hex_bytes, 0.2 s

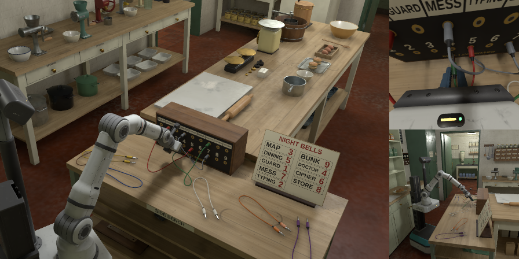R -22 1219 1698, 34 77 54, 84 1 -54, 13. Base. Camera 1297, 3 54 84, 100 -6 0

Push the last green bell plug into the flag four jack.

80680580B800800800FEF800800800
